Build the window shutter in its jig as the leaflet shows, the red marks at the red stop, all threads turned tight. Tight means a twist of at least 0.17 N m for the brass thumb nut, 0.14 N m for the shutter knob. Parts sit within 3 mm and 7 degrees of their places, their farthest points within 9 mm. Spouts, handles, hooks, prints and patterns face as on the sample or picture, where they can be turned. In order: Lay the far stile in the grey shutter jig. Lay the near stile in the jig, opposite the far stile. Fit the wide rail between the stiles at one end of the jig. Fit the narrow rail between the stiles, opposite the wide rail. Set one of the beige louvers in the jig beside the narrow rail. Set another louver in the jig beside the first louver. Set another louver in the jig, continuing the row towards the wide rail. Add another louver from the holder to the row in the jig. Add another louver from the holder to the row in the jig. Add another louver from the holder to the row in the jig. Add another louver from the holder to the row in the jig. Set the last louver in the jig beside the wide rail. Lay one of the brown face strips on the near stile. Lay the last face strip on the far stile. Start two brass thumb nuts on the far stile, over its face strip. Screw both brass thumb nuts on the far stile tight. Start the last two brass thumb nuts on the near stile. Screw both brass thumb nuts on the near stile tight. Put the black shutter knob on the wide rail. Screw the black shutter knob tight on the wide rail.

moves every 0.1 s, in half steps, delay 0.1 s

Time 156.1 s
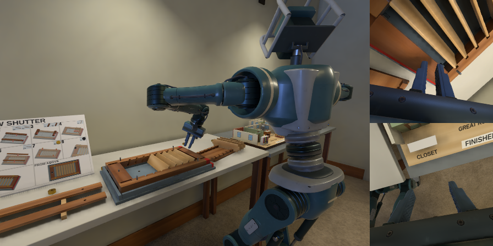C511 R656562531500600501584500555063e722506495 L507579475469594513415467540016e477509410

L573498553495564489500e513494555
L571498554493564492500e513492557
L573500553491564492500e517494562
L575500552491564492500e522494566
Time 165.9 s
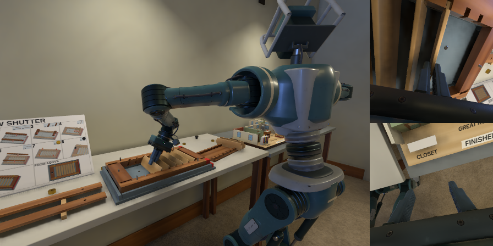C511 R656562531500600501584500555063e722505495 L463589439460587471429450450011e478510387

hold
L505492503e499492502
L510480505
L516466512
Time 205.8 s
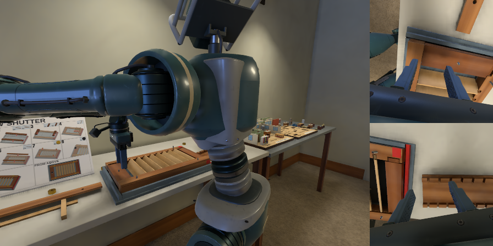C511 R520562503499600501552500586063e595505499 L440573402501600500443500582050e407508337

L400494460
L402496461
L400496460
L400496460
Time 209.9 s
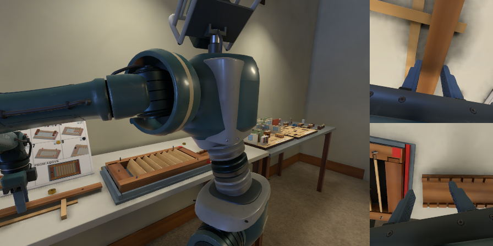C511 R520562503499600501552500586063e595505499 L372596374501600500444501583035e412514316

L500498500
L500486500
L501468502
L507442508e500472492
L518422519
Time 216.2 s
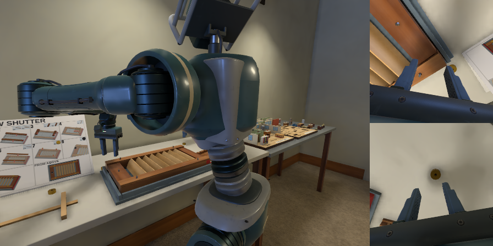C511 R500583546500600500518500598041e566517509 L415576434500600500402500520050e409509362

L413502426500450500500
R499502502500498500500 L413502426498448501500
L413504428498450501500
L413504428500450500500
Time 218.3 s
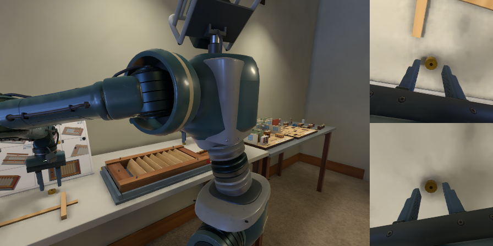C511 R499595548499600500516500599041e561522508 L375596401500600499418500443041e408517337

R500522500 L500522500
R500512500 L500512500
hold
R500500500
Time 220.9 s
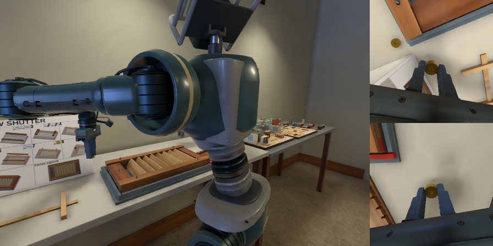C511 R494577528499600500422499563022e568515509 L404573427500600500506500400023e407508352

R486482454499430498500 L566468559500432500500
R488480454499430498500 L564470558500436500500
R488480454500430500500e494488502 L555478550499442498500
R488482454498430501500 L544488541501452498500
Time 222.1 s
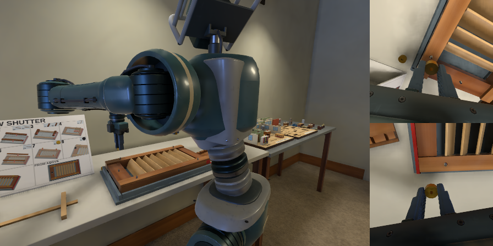C511 R487566498499600500436500423022e562513510 L425572446501600500573499432023e412508372

R490488461500440500500
R492496467500452500500
R493518477498468501500e490500501
R496536487498480501500
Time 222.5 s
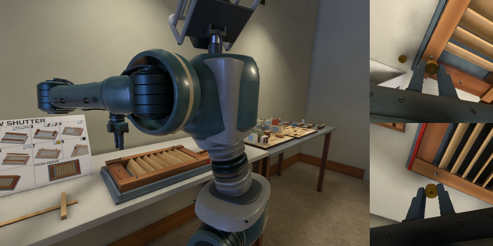C511 R485563490500600501475501403022e558513510 L425572446501600500573499432023e412507372

R500540494500490500500
R501530498
R500516500
hold
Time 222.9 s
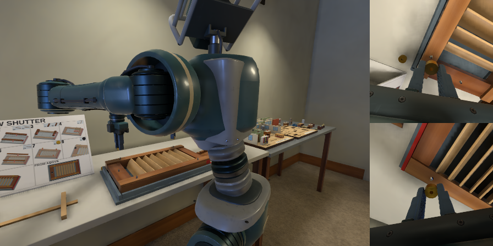C511 R485570488499600500484500401022e557514510 L425572446501600500573499432023e412508372

hold
hold
R500510500 L500510500
R500522500 L500522500
R502534499 L500536500
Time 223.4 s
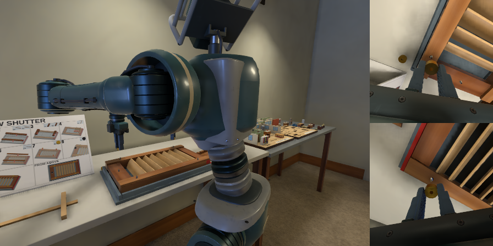C511 R484572488499600500484500401022e557516510 L425573446501600500573499432023e413509372

R502538499 L498540501
R502534499 L500536500
R502526499 L500526500
R500518500 L500520500
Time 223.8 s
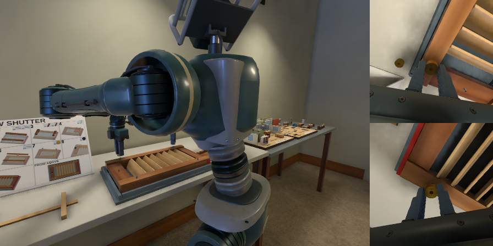C511 R485579488499600500484500401022e557518510 L425581446501600500573499432023e413512373

R500516500 L500516500
hold
L500502500
hold
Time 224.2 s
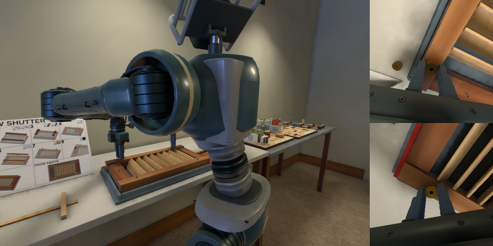C511 R485582488499600500484500401022e557519509 L425583446501600500573499432023e413513373

hold
R500500500500544500500 L500502500500542500500
R500500500500586500500 L500502500500586500500
R500500500500606500500 L500502500500608500500
R500500500500608500500 L500502500500610500500
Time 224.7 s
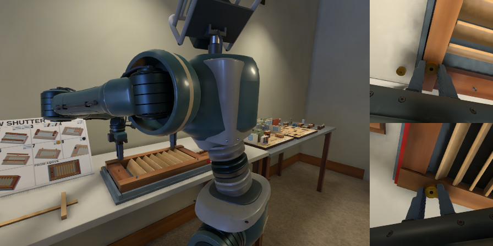C511 R485582488499600500447500415022e557520509 L425583446501600500542499409023e413513373

R500500500500608500500 L500502500501608502500
R500500500500608500500 L500502500501608502500
R501500502500606500500 L500502500500608500500
R501500502500608500500e502502499 L500502500500610500500
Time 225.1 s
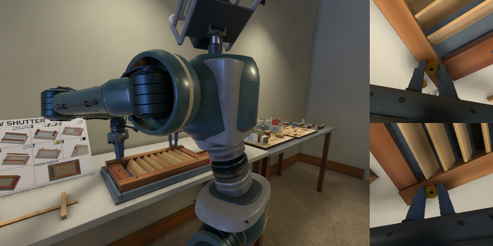C511 R484582488499600500403499478022e557522509 L425583446500600500466500406023e413513373

R502500501502608499500 L500502500500608500500
R502500501502608499500 L500502500500608500500
R502502501500608500500 L500502500500606500500
R502502501500608500500 L500502500500608500500
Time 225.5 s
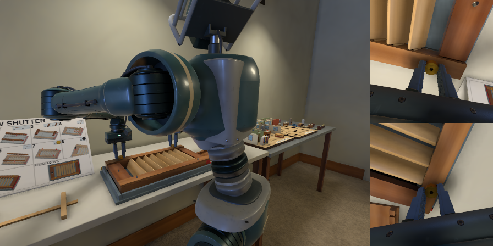C511 R484582488499600500410499544022e557523509 L425583446500600500414500449023e413512373

R502502501502608499500 L500502500500608500500
R502502501502608499500 L500502500500608500500
R502502501500606500500 L498502501500606500500e500494500
R502502499500608500500 L498502501500608500500
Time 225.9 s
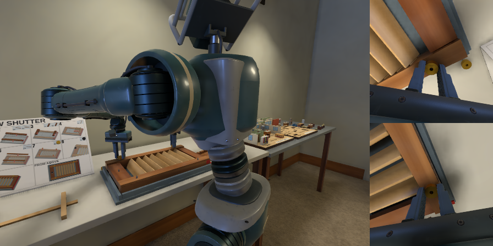C511 R484582488499600500468500595022e558525508 L425583446501600500403501524023e413512373

R504502499499608498500 L498502501501608502500
R504502499499608498500e499506498 L498502501501608502500
R502502499499608498500 L498502501500608500500
R502502499500608500500 L498502501500606500500
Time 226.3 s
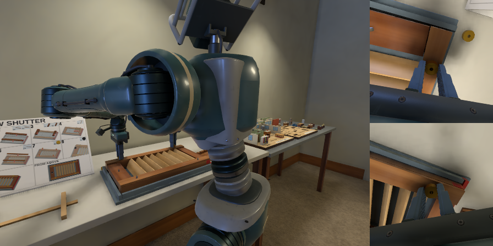C511 R484582488499600500544501590022e558526507 L425583446501600500449501586023e413511373

R502502499500610500500 L498502501501608502500
R502502499499606498500 L498502501501608502500
R502502499499606498500 L498502501500608500500
R502502499500608500500e499504498 L498502501500606500500
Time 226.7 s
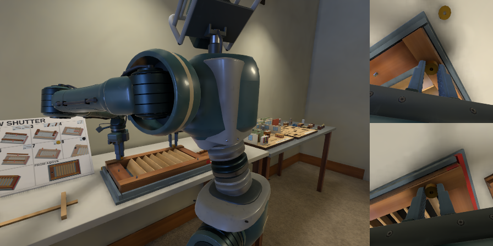C511 R484582488499600500595501533022e558529507 L425583446500600500524500597023e413511373

R501502498500608500500 L498502501500606500500
R501502498500608500500 L498502501500608500500
R501502498500608500500 L498502501500608500500
R501502498500600500500 L498502501500602500500
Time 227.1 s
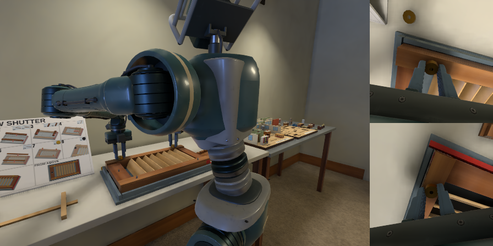C511 R485582488499600500590501457022e558530506 L425583446501600499585500553023e413511374

R500502500500564500500 L498502501500564500500
R500502500500526500500 L498502501500526500500
hold
hold
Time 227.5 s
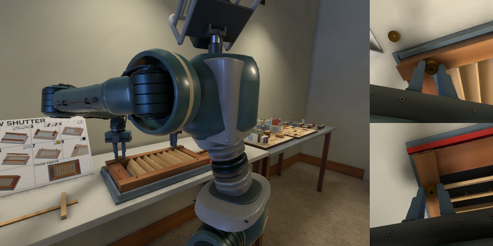C511 R485582488499600500559501420022e558532506 L425583446501600499600500507023e413511374

R500502500500454500510 L498502501500454500510
R500502500500410500508 L498502501500408500507e499496498
R498500501500390500500 L498502501500388500500
R500498500500390500500 L501498502500386500500
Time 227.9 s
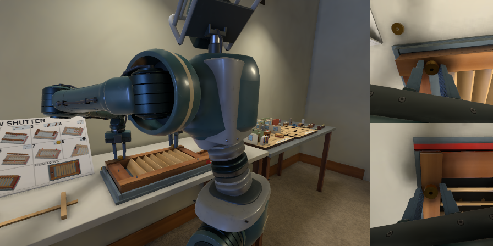C511 R485582488499600500581501442030e558531506 L424584446501600499593500537030e413511374

R500498500500390500500 L502498501500388500500
R500498500500390500500 L502500499500388500500
R500500500499390498500e497486505 L500500500500388500500
R500500500500388500500 L500500500500388500500
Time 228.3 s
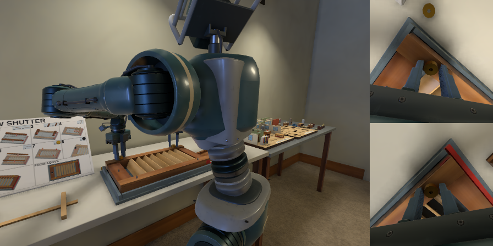C511 R485582488499600500598501518030e558529507 L425584446501600499536500593030e413511374

R498500501498388501500 L500500500500388500500
R500500500498390501500 L500500500500388500500
R500500500500390500500 L500500500500388500500
R500500500500388500500 L500500500500388500500e499498498
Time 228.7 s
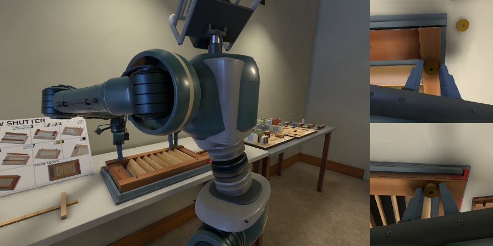C511 R485582488499600500555501584030e558527507 L425583446501600499457501590030e413512374

R498500501500388500500 L500500500500388500500
R501500502500390500500 L500500500500388500500
R500500500500390500500 L500500500500388500500
R500500500500388500500e499486504 L500500500500388500500
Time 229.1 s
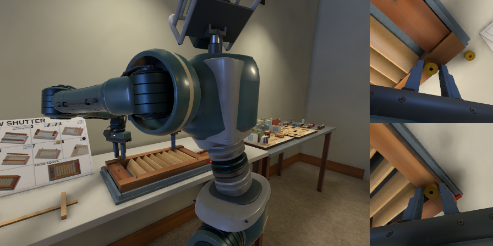C511 R485582488499600500477500597030e558525508 L425583446501600500405501530030e413512373

R500500500500388500500 L500500500500388500500
R500498500500388500500 L500500500500386500500e499498498
R500500500499390498500 L500500500500388500500
R500500500500388500500 L500500500500386500500
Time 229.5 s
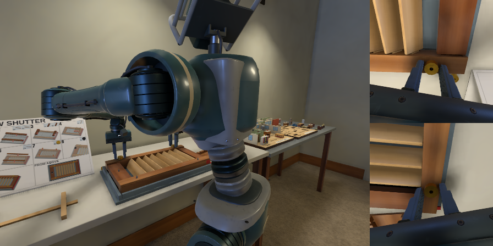C511 R485582488499600500414499551030e558523509 L425583446501600500413500451030e413512373

R500500500500388500500 L500500500500386500500
R500500500500390500500 L500500500500388500500
R500500500499388498500 L500500500500386500500
R500500500499390498500 L500500500500388500500
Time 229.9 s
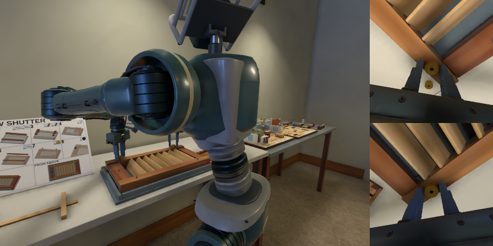C511 R485582488499600500404499472030e557521509 L425583446500600500477500403030e413513373

R500500500500388500500 L500500500500388500500e501498502
R500500500500388500500 L500500500500388500500
R500498500500388500500 L500500500500388500500
R498500501499396498500 L500500500499394498500
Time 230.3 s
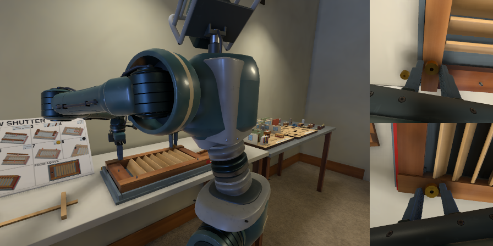C511 R485582488499600500454500411030e557520509 L425583446500600500555500416030e413513373

R500500500500434500500 L500500500499432498500
R500500500500474500500 L500500500500474500500
hold
hold
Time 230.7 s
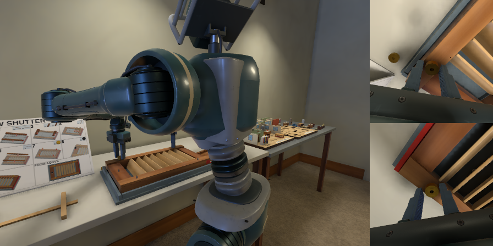C511 R485582488499600500502500400030e557519509 L425583446500600500588499453030e413514373

R500500500500546500470 L500500500500546500470
R500500500500590500500e500502500 L500500500500592500500
R500500500500610500500 L500500500500612500500
R500500500500612500500 L498500501500612500500
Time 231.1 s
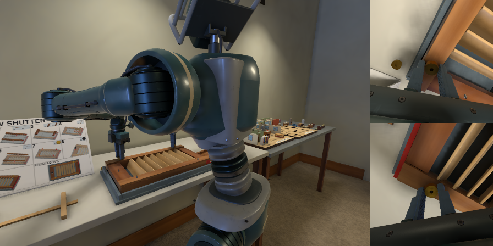C511 R485582488499600500462500408023e557520509 L425583446501600500561500421024e413514373

R500500500500610500500 L498500501500612500500
R500500500500610500500 L498500501501612502500
R500500500500614500500 L498500501501614502500
R501500502500612500500e502502499 L498500501500612500500
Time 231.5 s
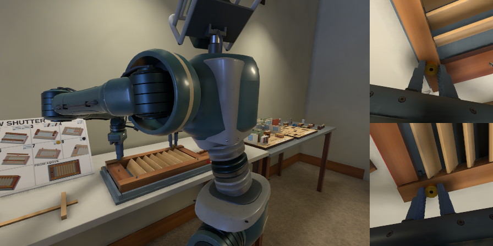C511 R485582488500600500407500464022e557522509 L425583446501600500485500401024e413513373

R501500502500612500500 L498500501500614500500
R501500502502612499500 L498500501501614502500
R500500500502612499500 L498500501501612502500
R500500500502612501500 L499500502500614500500
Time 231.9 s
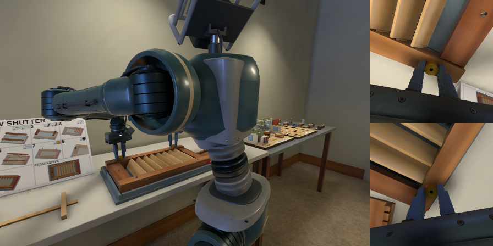C511 R484582488500600500406500533022e557522509 L425583446501600499424500435024e413513373

R500500500500610500500 L499500502500612500500e500492500
R500500500500610500500 L499500502502610499500
R500500500502610499500 L501500502502610499500
R500500500500610500500e502502499 L501500502502612501500
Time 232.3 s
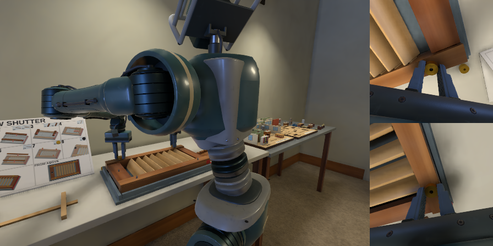C511 R484582488499600500469500595022e557525508 L425583446501600499402501522024e413512373

R500500500500612500500 L501500502500614500500
R500502500502612499500 L501500502500614500500
R502500499502612499500 L501500502500612500500
R502500499502610499500 L501500502500612500500
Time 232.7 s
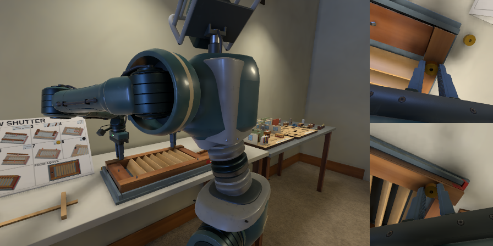C511 R484582488499600500547501588022e558526507 L424583446500600499449501586024e413511373

R500502500502612499500 L501500502500612500500
R500502500500610500500 L501500502500612500500
R500502500500610500500 L501500502500612500500
R500502500500612500500 L502500499500614500500
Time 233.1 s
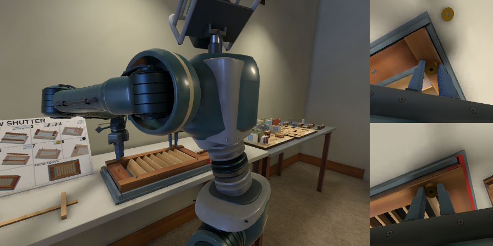C511 R484582488499600500593501536022e558528507 L424584446500600499518501598024e413511374

R500502500500612500500e499506498 L502500499500614500500
R500502500500612500500 L500500500500612500500
R500502500500612500500 L500500500500612500500
R500502500500604500500 L500500500500606500500
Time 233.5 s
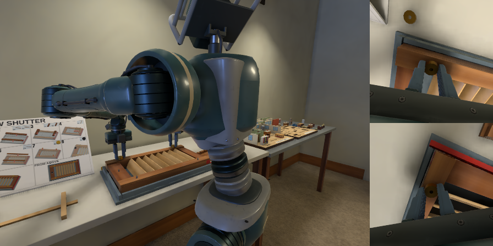C511 R484582488499600500586501448022e558531506 L425584446500600500589500545024e413511374

R500502500500566500500 L500500500500568500500
R500502500500526500500 L500500500500526500500
hold
hold
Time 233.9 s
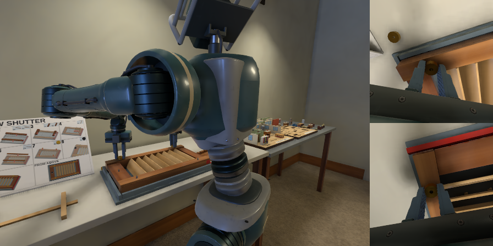C511 R484582488499600500559501419022e558532506 L425584446500600500600500506024e413511374

R500502500500454500510 L500500500500454500510e500496500
R500500500500408500508 L500500500500408500506
R501500502500388500500 L500500500500388500500
R501500502500390500500 L500500500500390500500
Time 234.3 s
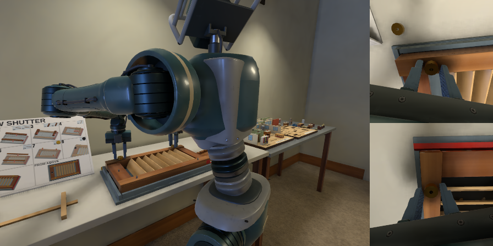C511 R484582488499600500581501441032e558531506 L425584446500600500593500537031e413511374

R500500500500388500500 L500500500500388500500
R500498500500388500500 L500500500500388500500
R500500500500388500500 L500500500500386500500e500496500
R500500500500388500500 L500500500502388499500
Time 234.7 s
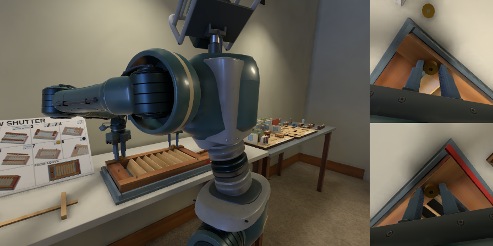C511 R485582488499600500598501518030e558529507 L425584446500600499537501593030e413511374

R500500500500390500500 L500500500502388499500
R500500500500390500500e497484505 L500500500500388500500
R500498500500388500500 L500500500500386500500
R500500500500388500500 L500500500500388500500
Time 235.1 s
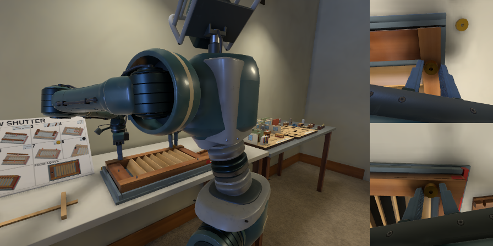C511 R485582488499600500546500589030e558525508 L425584446500600500448500586030e413511374

R500500500500388500500 L499500498500388500500
R500500500500388500500 L500500500500386500500
R498500501498390501500 L500500500500388500500e500498500
R500500500499388498500 L500500500500388500500
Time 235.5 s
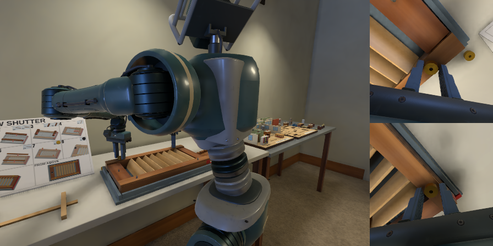C511 R485582488499600501477499597030e558524508 L425584446500600499405500531030e413512373

R500500500499388498500 L500500500502388499500
R500498500500388500500 L500500500502388499500
R500500500498390501500 L500500500500388500500
R500500500500388500500 L501500502500386500500
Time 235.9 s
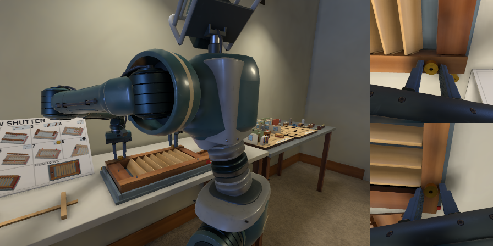C511 R484582488499600500414499551030e557523508 L425584446500600500412500452030e413512373

R498500501500388500500e497486503 L501500502500386500500
R500500500500388500500 L500500500500388500500
R501500502500390500500 L500500500500388500500e500496500
R500500500500388500500 L500500500500386500500
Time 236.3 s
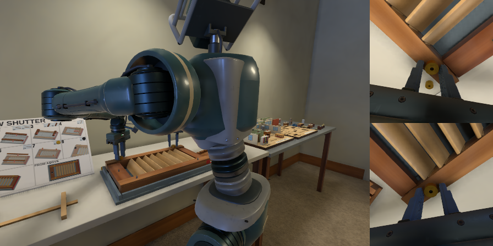C511 R484582488499600500404499472030e557521509 L425583446500600500475500403030e413513373

R500500500500388500500 L500500500500388500500
R500500500499388498500 L500500500500388500500
R500498500499390498500 L500500500500388500500
R500498500500396500500 L500500500500396500500
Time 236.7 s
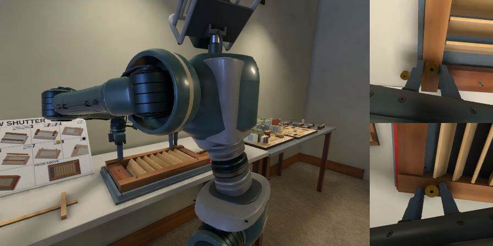C511 R485582488499600500454500411030e557519509 L425584446500600500554500416030e413513373

R500500500500434500500 L499500498500434500500
R500500500500474500500 L499500498500474500500
hold
hold
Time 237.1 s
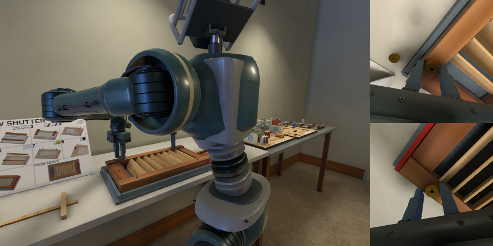C511 R485582488499600500502500400030e557519509 L425583446500600500588500452030e413514373

R500500500500546500470 L500502500499546498470
R500502500500590500500 L500502500500592500500
R500502500500610500500 L501500502500612500500
R500502500500612500500e500502500 L501500502500610500500
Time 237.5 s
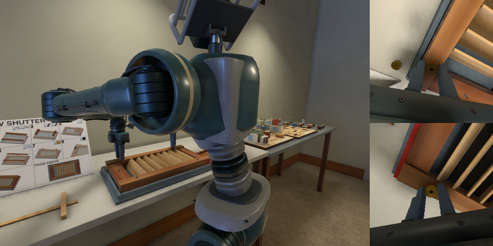C511 R485582488499600500471500404023e557520509 L425584446500600500568499427024e413514373

R500502500500614500500 L500500500500612500500
R500502500500612500500 L500500500500612500500
R500502500500610500500 L500500500500614500500
R501502502500610500500 L501500502500612500500
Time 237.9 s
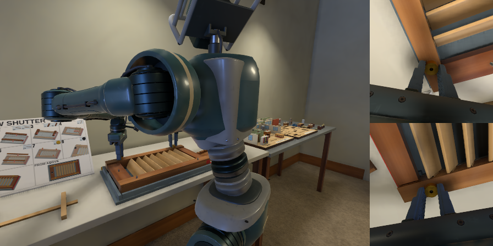C511 R484582488499600500407499464022e557521509 L425584446500600500484500401024e413513373

R501502502500612500500 L501500502500612500500e500492500
R501502502500612500500 L500500500500614500500
R500502500500612500500 L500500500500612500500
R500502500500612500500 L500500500500612500500
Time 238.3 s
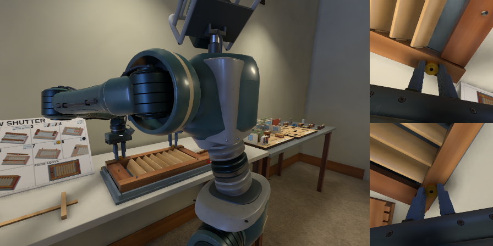C511 R484582488499600500410499543022e557523508 L425584446500600500417500444024e413512373

R500502500502612499500 L500500500500612500500
R501502502502610499500e500504500 L500500500500612500500
R501502502500612500500 L501500502500614500500
R500502500500612500500 L501500502500612500500
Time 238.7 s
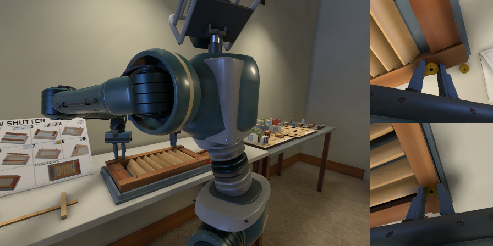C511 R484582488499600500469500595022e557524508 L425584446501600500403501522024e413512373

R500502500500612500500 L500500500500612500500
R500502500502610499500 L500500500500612500500
R502502499502610499500 L500500500500612500500
R502502499502612499500 L500500500500614500500e500494500
